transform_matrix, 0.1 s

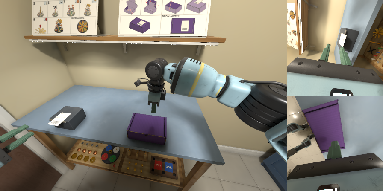R 589 -51 138, 0 0 -100, 98 -19 0, 0. L 477 475 125, 96 -27 -10, -9 3 -100, 31. Base. Camera 233 0 468, 83 0 -56, 0 -100 0
right matrix: 0.192 0.981 0.000 0.589 0.981 -0.192 0.003 -0.051 0.003 -0.001 -1.000 0.138; gripper: 0.000
left matrix: -0.274 -0.094 0.957 0.477 -0.962 0.025 -0.273 0.475 0.002 -0.995 -0.097 0.125; gripper: 0.031
base: 0.000 0.000 0.000

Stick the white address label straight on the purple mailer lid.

right matrix: 0.193 0.981 0.002 0.589 0.981 -0.193 0.003 -0.051 0.003 0.001 -1.000 0.138
left matrix: -0.262 -0.094 0.961 0.479 -0.965 0.024 -0.261 0.474 0.002 -0.995 -0.097 0.123
